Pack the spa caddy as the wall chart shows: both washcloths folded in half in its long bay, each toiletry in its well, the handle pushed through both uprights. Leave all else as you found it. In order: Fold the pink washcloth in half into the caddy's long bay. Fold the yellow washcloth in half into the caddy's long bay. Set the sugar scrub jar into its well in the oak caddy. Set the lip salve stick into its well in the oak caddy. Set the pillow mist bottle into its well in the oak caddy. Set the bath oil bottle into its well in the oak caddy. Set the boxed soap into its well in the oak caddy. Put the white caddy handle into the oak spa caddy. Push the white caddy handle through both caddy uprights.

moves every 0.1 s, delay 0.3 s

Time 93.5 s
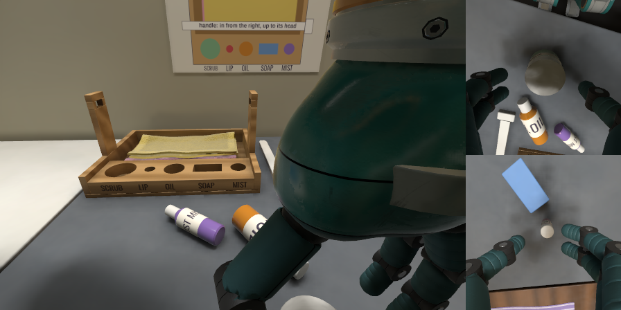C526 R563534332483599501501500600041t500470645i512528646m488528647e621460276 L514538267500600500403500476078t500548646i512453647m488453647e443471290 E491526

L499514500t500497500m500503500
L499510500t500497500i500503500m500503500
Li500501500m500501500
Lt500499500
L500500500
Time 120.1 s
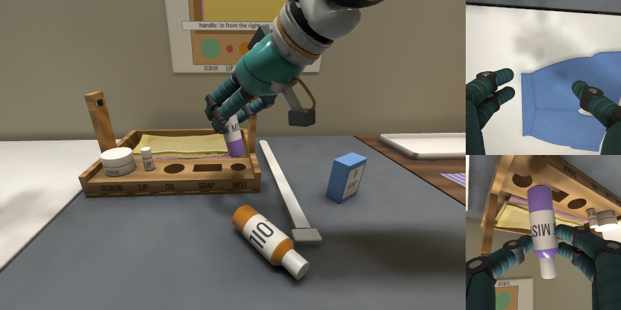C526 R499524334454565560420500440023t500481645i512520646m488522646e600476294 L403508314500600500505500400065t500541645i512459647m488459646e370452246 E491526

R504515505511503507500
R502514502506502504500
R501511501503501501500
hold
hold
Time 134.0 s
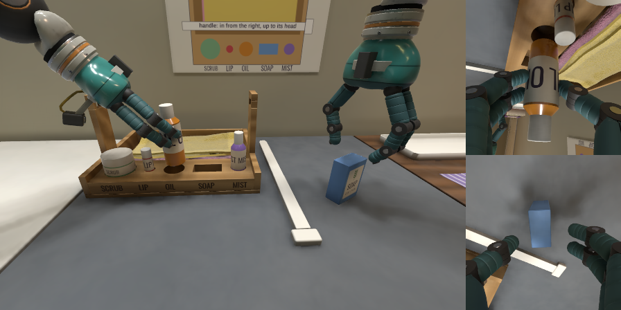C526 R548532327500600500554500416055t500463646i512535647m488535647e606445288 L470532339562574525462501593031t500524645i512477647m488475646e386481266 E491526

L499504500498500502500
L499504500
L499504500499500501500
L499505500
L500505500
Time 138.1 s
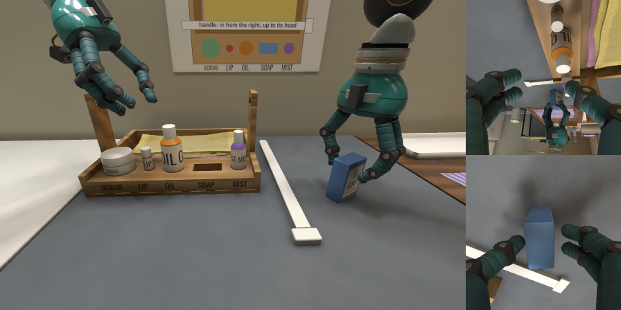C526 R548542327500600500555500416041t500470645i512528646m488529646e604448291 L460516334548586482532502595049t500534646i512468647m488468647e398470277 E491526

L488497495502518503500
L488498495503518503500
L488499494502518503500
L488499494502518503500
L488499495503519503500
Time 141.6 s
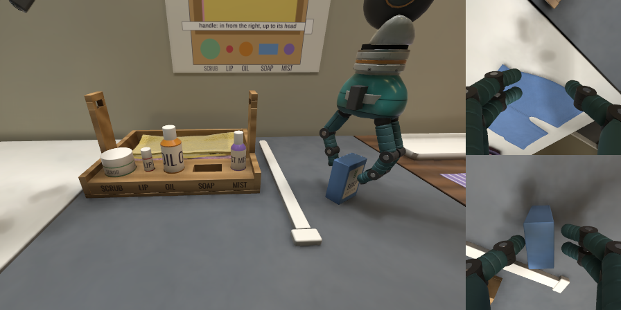C526 R548543327500600500555500416041t500470645i512528646m488529646e604448291 L415511317490599493560501420049t500534646i512468647m488468647e378454259 E491526

L487497495501518497500
L487497495501519497500
L486496495501518496500
L487496496500517496500
L489497496500515497500
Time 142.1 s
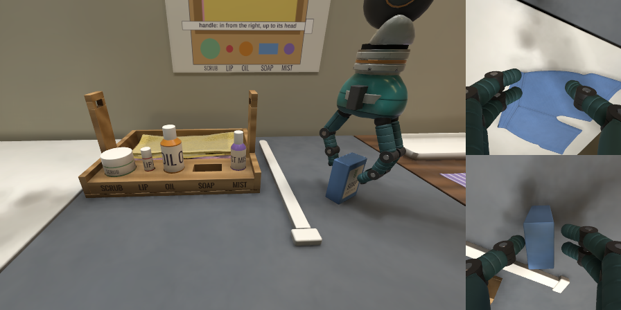C526 R548542327500600500555500416041t500470645i512528646m488529646e604448291 L407509315495600499529501404049t500534646i512468647m488468647e373452251 E491526

L493498497500511498500
L495499499500507499500
hold
L499500500500501500500
hold
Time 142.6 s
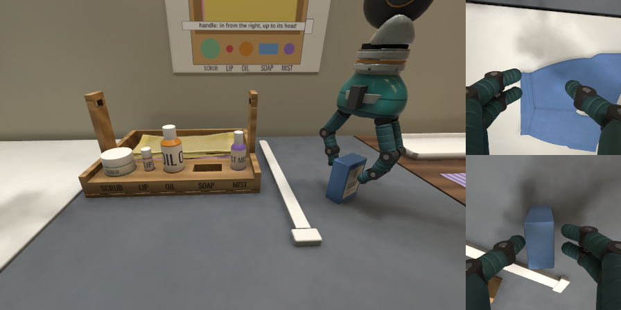C526 R548542327500600500555500416041t500470645i512528646m488529646e604448291 L402507314500600500505500400049t500534646i512468647m488468647e370452246 E491526

hold
Rt500505500i500496500m500495500
hold
Ri500496500
Rt500504500i500496500m500496500
Rt500504500i500496500m500496500
Rt500505500i500496500m500496500
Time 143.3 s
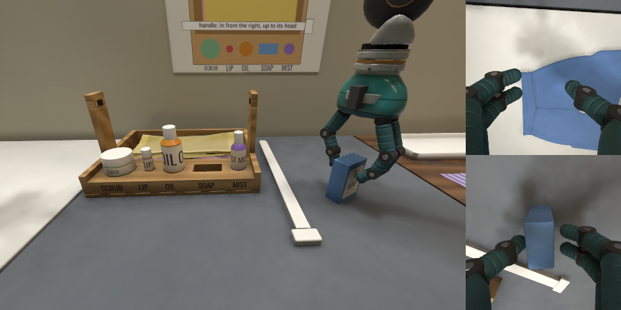C526 R548542327500600500555500416034t500474645i512525646m488525646e604448291 L402507314500600500504500400049t500534646i512468647m488468647e370452246 E491526

Rt500505500i500496500m500496500
Rt500499500i500499500m500496500
Rt500502499m500499500
Rt500507498i500496499m500496499
Rt500512496i500493498m500494498
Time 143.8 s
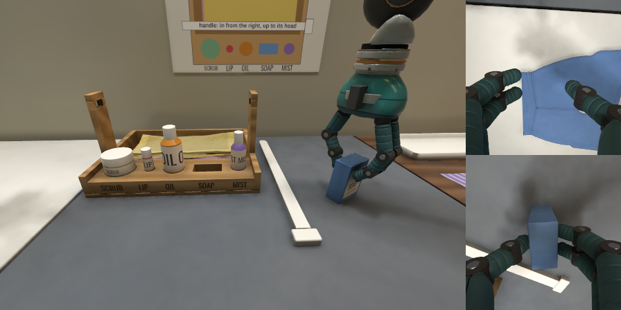C526 R548542327500600500555500416026t500478646i512521646m488521647e604448291 L402507314500600500504500400049t500534646i512468647m488468647e370452246 E491526

Rm500493497
R500497500t500511496i500491497m500492497
R500490500
R497480499500502500500
R493470496500505500500i500492498
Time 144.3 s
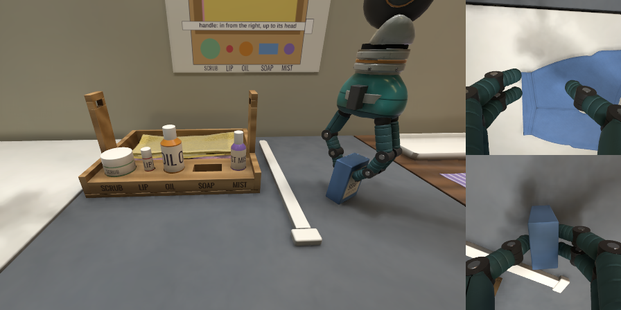C526 R548542327500600500555500416024t500480645i512520646m488520646e604448291 L402507314500600500504500400049t500534646i512468647m488468647e370452246 E491526

R484466493500507500500
R471469490500508500500
R459477488500509499500e474487513
R451483490500509499500e466488517
R448487493500509500500e461491518 L500500500
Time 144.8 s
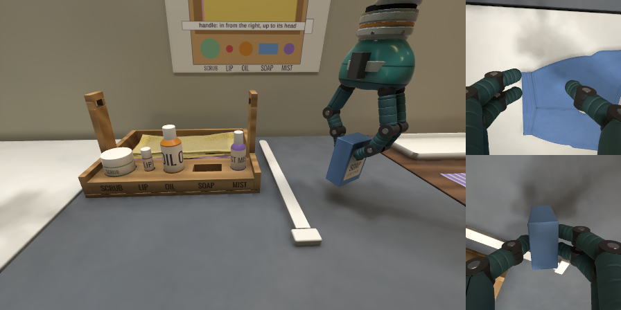C526 R543529325500600500548500412024t500480645i512520646m488520646e603442290 L402507314500600500504500400049t500534646i512468647m488468647e370452246 E491526

R447490497500510501500e458496518
R447492501500510501500e454499517
R446491506500510500500e451498514
R448492512500509500500e451500511
R450496519500509500500e451506509
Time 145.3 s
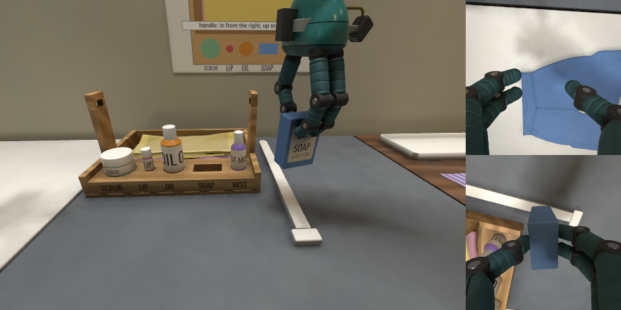C526 R516521321500600500531500405024t500480645i512520646m488520646e581438299 L402508314499600500504500400049t500534646i512468647m488468647e370452246 E491526

R457500525500509501500e454510507
R466505530500509501500
R479514528501508500500
R489523522501507500500
R497525515501505501500
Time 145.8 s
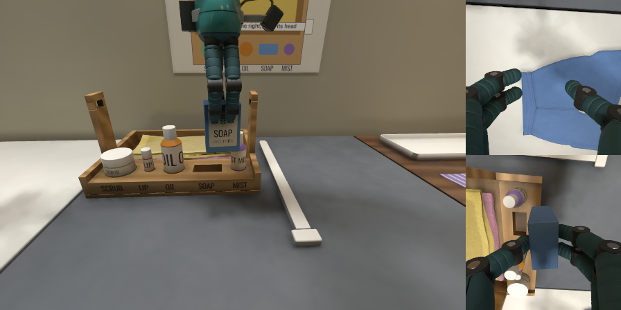C526 R490519331500600499514499401024t500480645i512520646m488520646e555442304 L402508314500600500504500400049t500534646i512468647m488468647e370452246 E491526

R500521507
R501513502501501500500
hold
R500501500
hold
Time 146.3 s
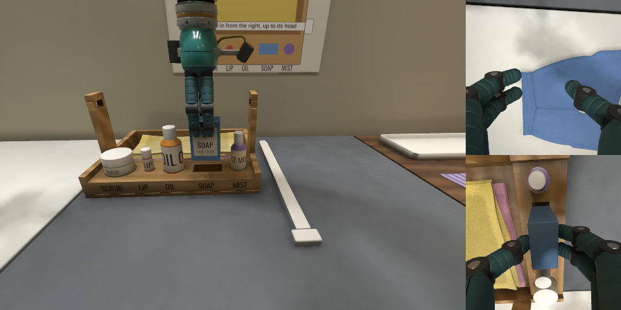C526 R485530339500600500505500400024t500480645i512520646m488520646e549451306 L402507314499600500504500400049t500534646i512468647m488468647e370452246 E491526

hold
R500501500
R500502501499500500500
R499504501498499500500
R499505501498499499500
R499505501498499499500
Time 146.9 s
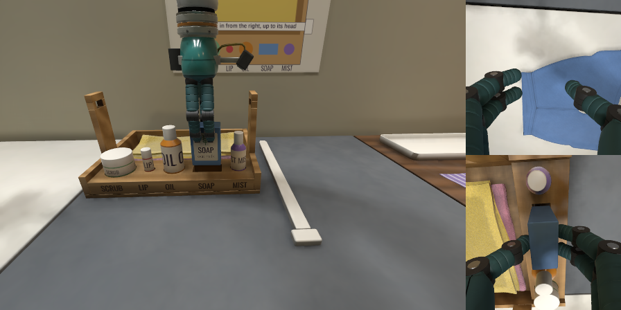C526 R485531339500600500504500400024t500480645i512520646m488520646e549452306 L402507314500600500504500400049t500534646i512468647m488468647e370452246 E491526

R500504501
R500505501499500500500e497501500
R500505501
R500505500
R500504500
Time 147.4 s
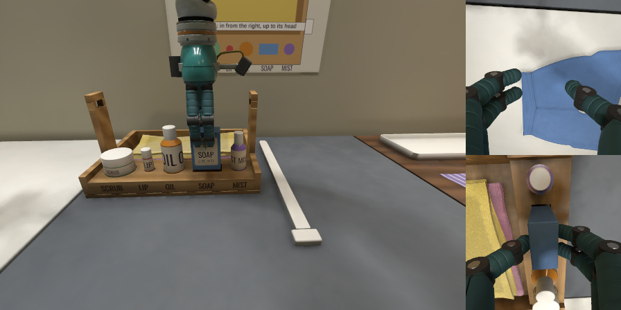C526 R485534340501600496506496400024t500480645i512520646m488520646e547454306 L402508314500600500504500400049t500534646i512468647m488468647e370452246 E491526

R500505499
R500506500
R500506500
R500505500
R500504500
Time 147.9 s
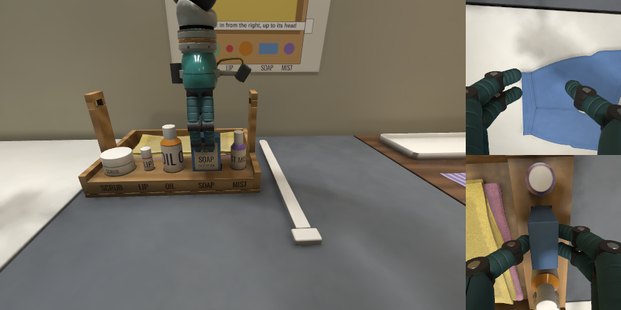C526 R485537340501600496506496400024t500480645i512520646m488520646e546455306 L402507314500600500504500400049t500534646i512468647m488468647e370452246 E491526

R500505500
R500505500
R500505500
R500503500
hold
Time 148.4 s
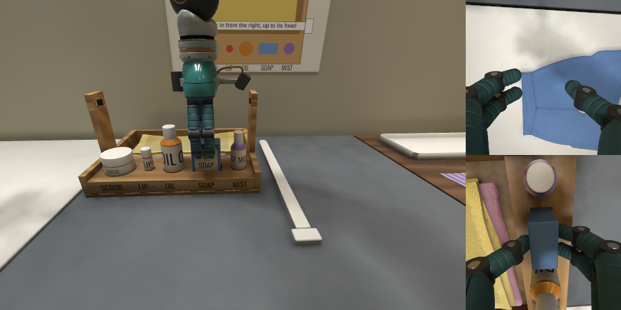C526 R485540340501600496506496400024t500480645i512520646m488520646e546457306 L402507314500600500504500400049t500534646i512468647m488468647e370452246 E491526

R500501500
hold
hold
Rt500505499i500496499m500496499
R500500500t500501500i500499500m500500501
R500499500t500499500i500502500m500502500
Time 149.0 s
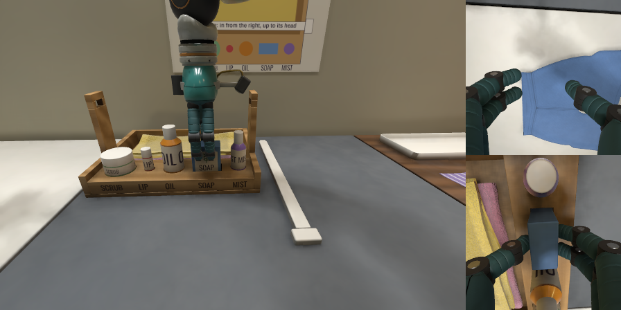C526 R485541340501600496506496400024t500480645i512520646m488520646e546458306 L402507314500600500504500400049t500534646i512468647m488468647e370452246 E491526

R500498500t500498500i500503500m500503500
R500494500t500496500i500504500m500504500
R500489500500501500500t500492500i500508500m500508500
R501481499500504500500t500484500i500515500m500515500
R502475498500509500500t500478500i500522500m500522500e505481498
R504474495500513500500t500481500i500519500m500519500
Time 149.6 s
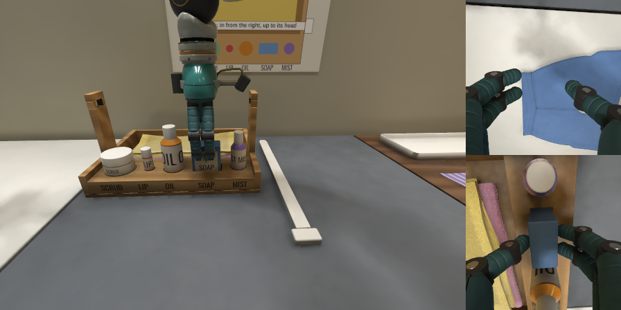C526 R485539340501600496505496400031t500476646i512524647m488524647e546457306 L402507314500600500504500400049t500534646i512468647m488468647e370452246 E491526

R507478491500517500500
R510483488500518500500
R513485487501518500500
R516489486500518500500e519482497
R518493486500518500500
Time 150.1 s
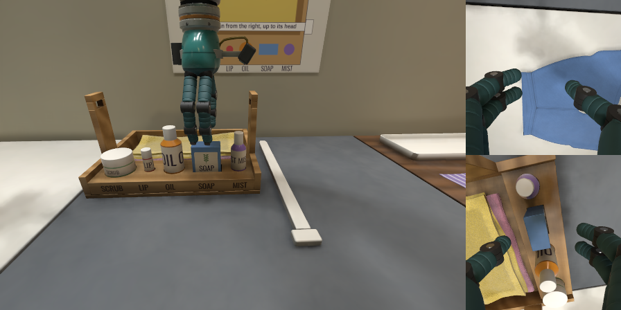C526 R487527337500600497483497402078t500452646i512547647m488547647e552447305 L402508314500600500504500400049t500534646i512468647m488468647e370452246 E491526

R521498488500518500500
R522500491500518500500
R523503493500518500500
R523506496500518500500
R523508498500518499500e516495496
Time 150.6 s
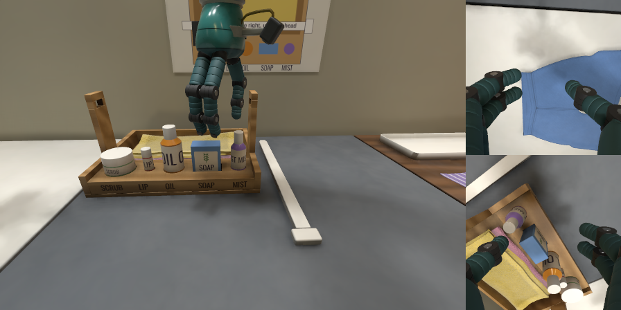C526 R497523330499600498451498413080t500451646i512548647m488548647e564439303 L402507314500600500504500400049t500534646i512468647m488468647e370452246 E491526

R523509500500518499500
R522508502500518500500
R522510503500518500500
R523509505500518500500
R522509506500518500500
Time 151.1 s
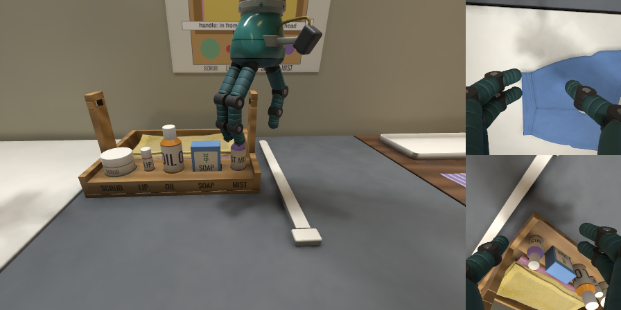C526 R510526328499600499424499435080t500451646i512548647m488548647e574438301 L402507314500600500504500400049t500534646i512468647m488468647e370452246 E491526

R521510506500518499500
R521511507500518499500e508501498
R519513508501518500500
R517514508501518500500
R512517505500517499500
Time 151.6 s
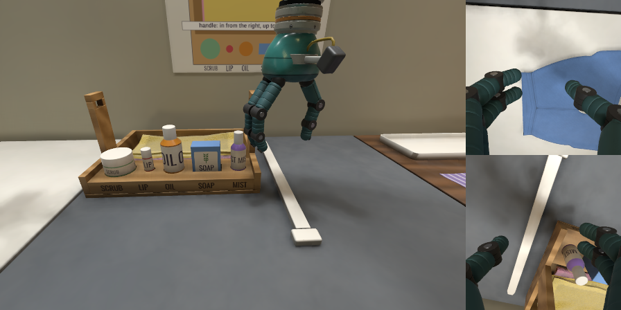C526 R522532331500600499407499464080t500451646i512548647m488548647e581439300 L402507314500600500504500400049t500534646i512468647m488468647e370452246 E491526

R508519503500514499500
R503517502500509500500
R501513500500504500500
R500507500
hold
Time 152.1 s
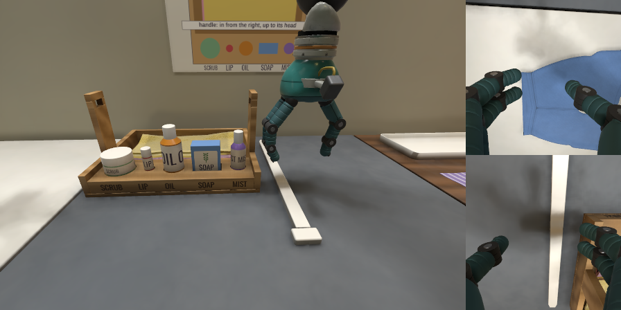C526 R529540334500600500400500494080t500451646i512548647m488548647e583443300 L402507314500600500504500400049t500534646i512468647m488468647e370452246 E491526

hold
hold
R500503501
R500508503
R499515504501499500500e495507503
R499521505e493510504
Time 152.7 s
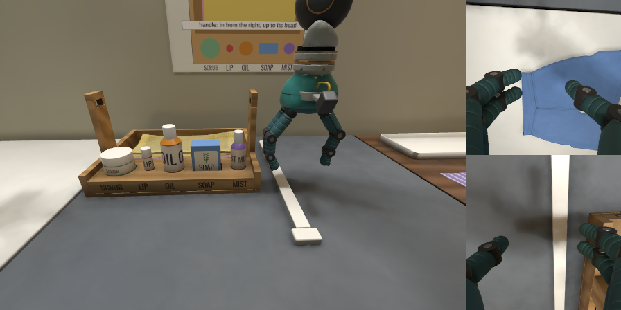C526 R529543334500600500400500496080t500451646i512548647m488548647e582444301 L402507314500600500504500400049t500534646i512468647m488468647e370452246 E491526

R500521503e493511504
R500518501
R500512500
R500508500
R500504500
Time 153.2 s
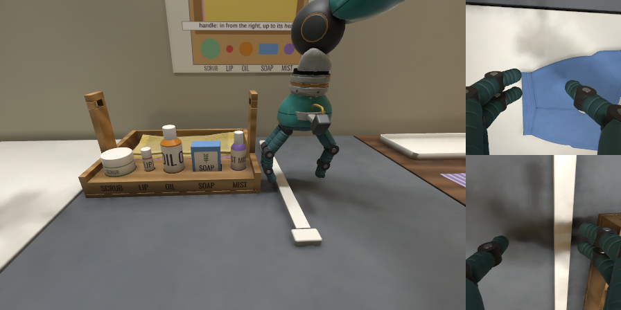C526 R528552336500600500400500495080t500451646i512548647m488548647e579450303 L402507314500600500504500400049t500534646i512468647m488468647e370452246 E491526

hold
hold
Rt500509500i500492500m500492500 Lt500498500i500502500m500502500
Rt500513500i500488500m500488500 Lt500490498i500507499m500507499
Ri500488500m500488500 Lt500497500i500502500m500502500
Rt500511500i500488500m500488500 Lt500489497i500509498m500508498
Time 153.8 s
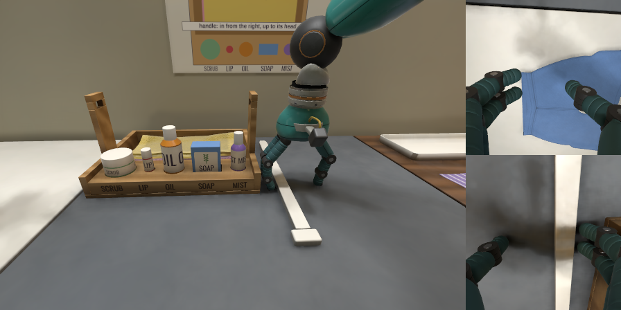C526 R528555336500600501400500495079t500451646i512548647m488547647e579452303 L402508314500600500504500400049t500534646i512468647m488468647e370452246 E491526

Rt500511500i500488500m500501500 Lt500501501i500500501m500500501
Rt500512500i500488500
Rt500513500i500500499 Lm500498501
Rt500513500i500502500 Li500499500
Rt500508500i500499500m500499500 Lt500501500
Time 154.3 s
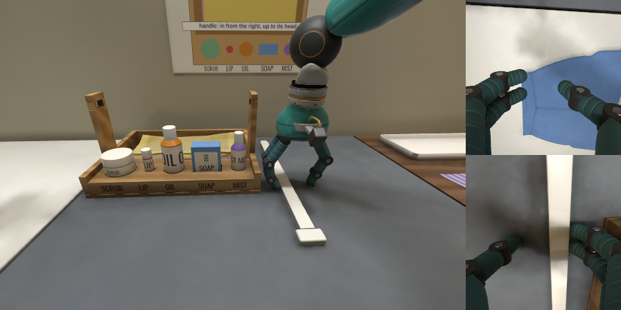C526 R528555336500600501400500495051t500468646i512534647m488537647e579452303 L402508314500600500504500400035t500526645i512474646m488474646e370452246 E491526

Rt500510496i500490499m500491499
Rt500518492i500481496m500482497
Rt500522489i500478494m500479496
Rt500516492i500482495m500484496
Rt500514495i500483496m500488498
